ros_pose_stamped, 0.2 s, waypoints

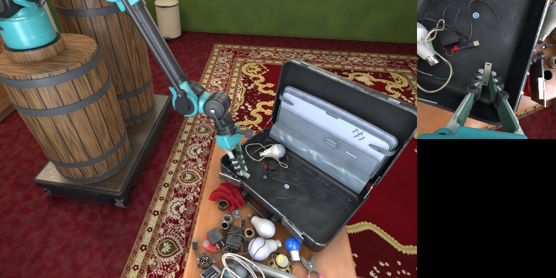R 399 770 34, 22 38 -90, 87 -50 0, 14. Camera 1020 779 761, -71 -15 -69, -18 98 -2
pose: {position: {x: 0.3986, y: 0.7697, z: 0.0337}, orientation: {x: -0.844, y: -0.488, z: -0.194, w: 0.112}}
gripper: {position: 0.0145}

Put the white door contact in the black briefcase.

pose: {position: {x: 0.3987, y: 0.7701, z: 0.0293}, orientation: {x: -0.844, y: -0.488, z: -0.193, w: 0.111}}
gripper: {position: 0.0276}
